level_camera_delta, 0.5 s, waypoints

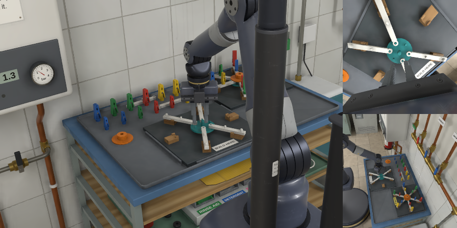R 49 698 1268, 0 100 0, 100 0 -5, 25. Base. Camera 772, -3 47 88, 100 6 0

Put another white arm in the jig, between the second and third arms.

R428487636500566500496 B500500500
